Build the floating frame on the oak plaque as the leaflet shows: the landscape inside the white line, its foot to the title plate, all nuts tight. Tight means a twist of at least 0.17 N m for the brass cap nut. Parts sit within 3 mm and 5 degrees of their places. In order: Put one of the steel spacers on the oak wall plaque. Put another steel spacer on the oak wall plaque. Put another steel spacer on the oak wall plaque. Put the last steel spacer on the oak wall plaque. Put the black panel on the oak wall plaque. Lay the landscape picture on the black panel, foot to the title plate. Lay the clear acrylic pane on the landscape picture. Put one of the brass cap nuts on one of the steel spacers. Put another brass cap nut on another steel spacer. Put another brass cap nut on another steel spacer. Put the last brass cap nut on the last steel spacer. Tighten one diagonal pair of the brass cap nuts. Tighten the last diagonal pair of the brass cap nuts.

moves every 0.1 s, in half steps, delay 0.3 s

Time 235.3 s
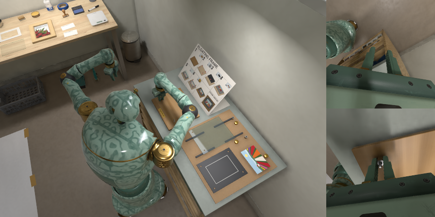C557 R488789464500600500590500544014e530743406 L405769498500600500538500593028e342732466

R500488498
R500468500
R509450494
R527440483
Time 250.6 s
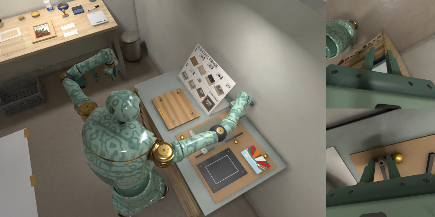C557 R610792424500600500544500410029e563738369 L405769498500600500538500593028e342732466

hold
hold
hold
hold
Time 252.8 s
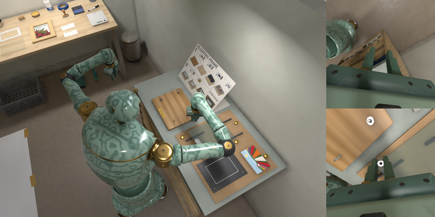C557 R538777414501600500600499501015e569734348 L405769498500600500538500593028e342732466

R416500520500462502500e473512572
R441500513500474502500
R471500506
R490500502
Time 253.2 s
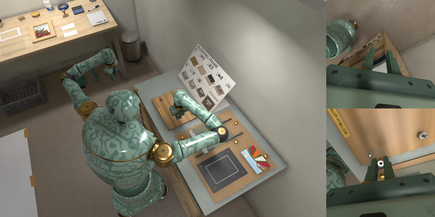C557 R513778420501600500592499539015e563734370 L405769498500600500538500593028e342732466

hold
hold
R501504494
R504510489500498500500
R502508489
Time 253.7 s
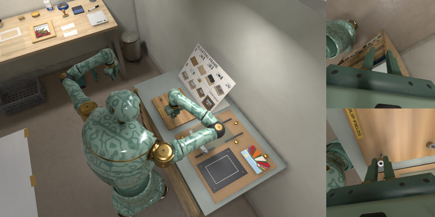C557 R509778421500600500590500544015e562735373 L405769498500600500538500593028e342732466

hold
R500500498
hold
hold
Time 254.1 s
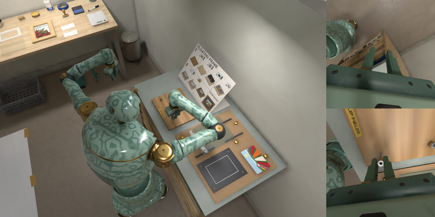C557 R509779420500600500590500544015e562736372 L405769498500600500538500593028e342732466

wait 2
R500502500
R500506498
R500508498
R500508498
R500508500
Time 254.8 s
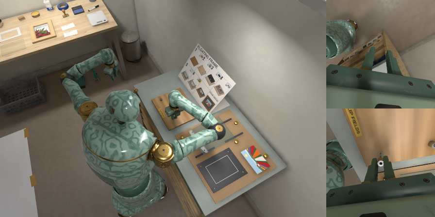C557 R510780420500600500590500544015e562737372 L405769498500600500538500593028e342732466

R498508500
R500512498
R500510498
R500510498
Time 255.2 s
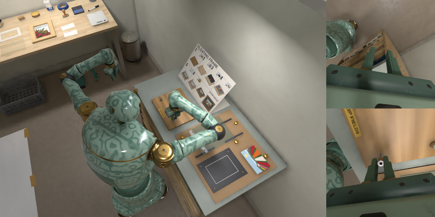C557 R510782420500600500590500544015e562738372 L405769498500600500538500593028e342732466

R500510498
R500510498
R500510498
R500510498
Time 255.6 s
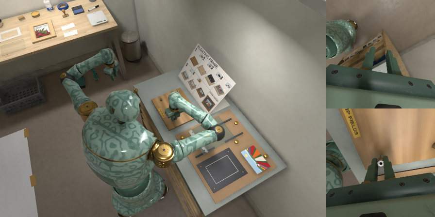C557 R509784420500600500590500544015e562740371 L405769498500600500538500593028e342732466

R500510498
R500510498
R500510498
R500510498
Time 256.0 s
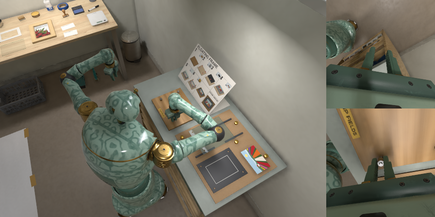C557 R509786420500600500590500544015e562741371 L405769498500600500538500593028e342732466

R500510498
R500510498
R500506498
R500498498
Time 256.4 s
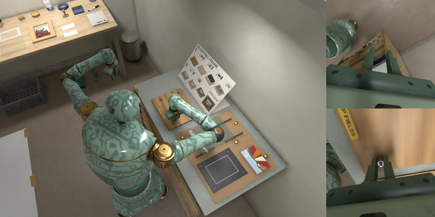C557 R510788420500600500590500544015e562743371 L405769498500600500538500593028e342732466

hold
hold
hold
hold
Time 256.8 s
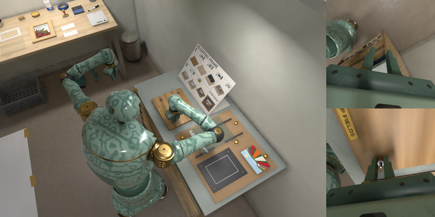C557 R510789420500600500590500544015e562743371 L405769498500600500538500593028e342732466

hold
R500500498500500500519 L520502500500516500500
R500496498 L545504502500538500500
R500482498 L576508504500564500500
R500462502 L597512508500582500500
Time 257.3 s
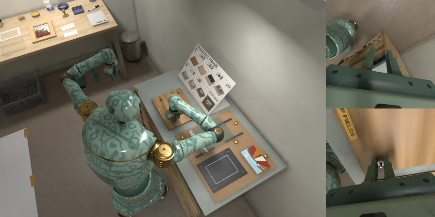C557 R510789420500600500590500544015e562744371 L406769498500600500541500591028e343732467

R499446516500502500500 L609514508502588500500
R495440538500504500494 L603512507502584500500
R478454565500508500500 L580508503502568500500
R458476587500512500500e452484580 L553506502502546500500
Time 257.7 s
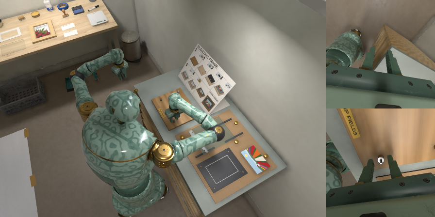C557 R509784420500600500590500544034e562740371 L422771499500600499578501563028e354735474

R429488589500514500500e436490592 L527504501502524500500
R411490576500514500500e427486589
R401488570502514500500e420484584
R403490567504514499500e417486575
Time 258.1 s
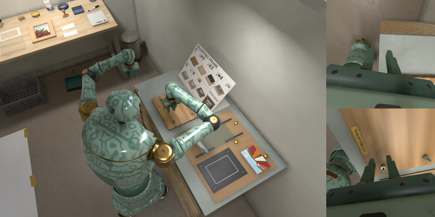C557 R501776437500600499593500537028e553732388 L438773500499600500597501523028e372739479

R410490564502514500500e415488565 L500498500
R419490556502512502500
R438494540502508502500
R460496526502506502500
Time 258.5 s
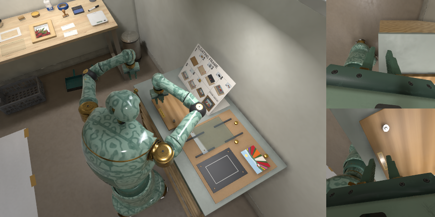C557 R484774450501600499596500528028e539729401 L438773500500600500597500523028e372740479

R480498512
hold
R500500500
hold
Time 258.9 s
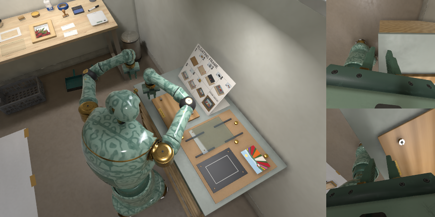C557 R472772458500600499597500523028e526727409 L438773500500600500597500523028e372740479

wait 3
L500498498
hold
hold
B500500498
B500500493
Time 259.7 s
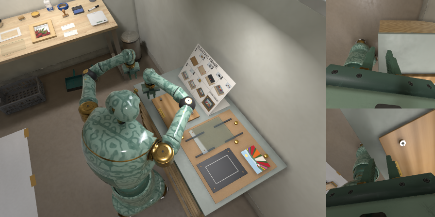C557 R472773458500600500597501523028e525727409 L438773500500600500597500523028e372740479

B500499486
B500499478
B500499470
B500498462
B499497455
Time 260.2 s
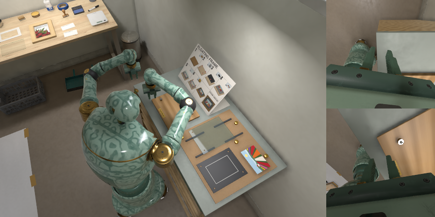C557 R475773456500600500598500520028e528727405 L442773500500600500598500520028e377740481

B499497448
B500497442
B500497436
B499497431
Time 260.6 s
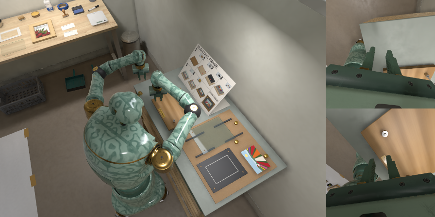C557 R488773449500600500600500508028e535727391 L460773496500600500600500508028e395740486

B499497427
B499496423
B499496419
B499496417
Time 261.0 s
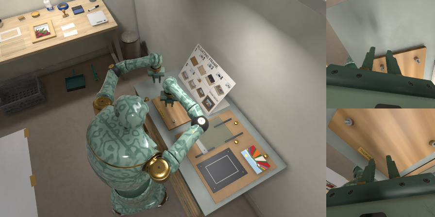C557 R507773435499600500599501489028e542727368 L489773486500600500599500489028e423740489

B499496416
B499496414
B499496414
B500496414
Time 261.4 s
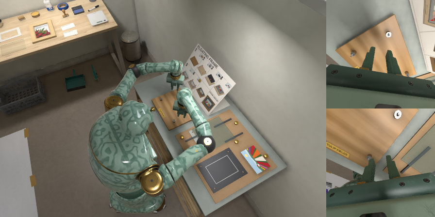C557 R526773412499600500594501466028e544727339 L520773467500600500594500466028e458740484

L498498500 B500496416
B499496417
B499496420
B499496424
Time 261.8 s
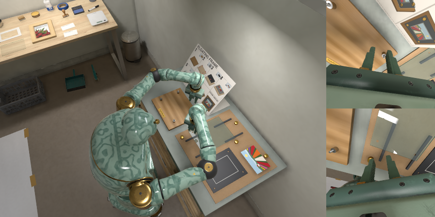C557 R539773384500600500582501443028e538727309 L548773438500600500582500443028e492739471

B499496428
B499497433
B500497438
B500497444
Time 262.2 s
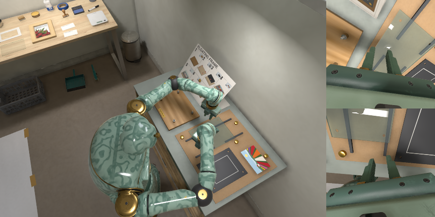C557 R545773356500600500567501426028e527727284 L565773407500600500567500426028e518739452

B500498450
B499498457
B499498464
B500499472
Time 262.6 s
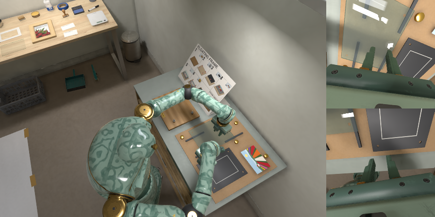C557 R545773337500600501555501416028e518727270 L574773384500600500555500416028e532739439

B500499479
B500499487
hold
hold
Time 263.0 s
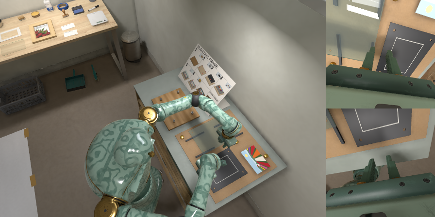C557 R543773323500600501544501410028e508727259 L577773366500600501544500410028e542739425

hold
hold
hold
R501512504 L517506495
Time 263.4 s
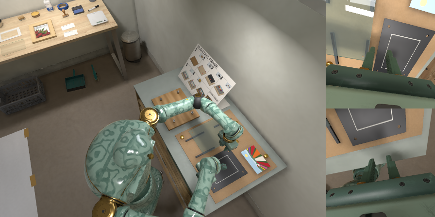C557 R543773321500600500543501410028e507727258 L577773364500600500543500410028e543740423

R505528507 L538516487
R508544511500498500500 L567528475
R510550512 L586536469500498500500
R509544513 L592540468
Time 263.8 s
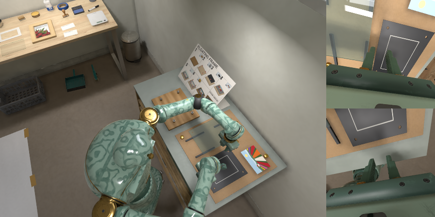C557 R543775322500600500543500410028e507729259 L581774362500600500543500410028e544741421

R506532509500498498500 L588540469500498498500
R501516504 L568532475
L546522483
R498498500500500500500 L523510494
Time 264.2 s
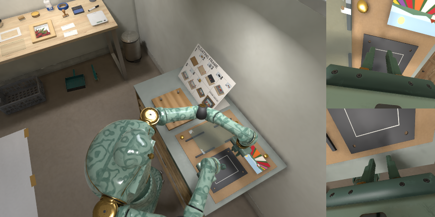C557 R546784324500600500544500410028e508735262 L597781357499600500544501410028e547745408

hold
hold
hold
hold
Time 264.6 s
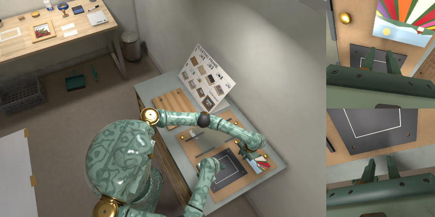C557 R546785324500600500545500411028e508736262 L606785354499600500544500410028e549746396

hold
R506516497 L497516496
R511530494 L495536495
R511538496 L495544495
R504534499 L497538496
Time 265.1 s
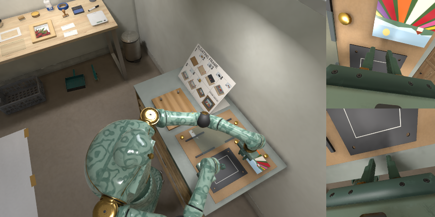C557 R546785324500600500545500411028e508737262 L606786354500600500544500410028e549747396

R500522500 L498526498
R498512498 L498514498
R500504500 L498506500
hold
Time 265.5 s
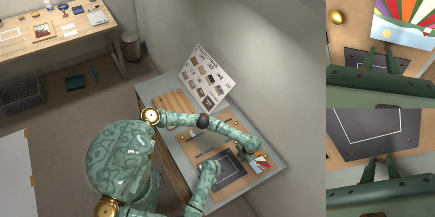C557 R548793323500600500545500411028e508742263 L605794353500600500544500410028e548751396

hold
R498500500
hold
hold
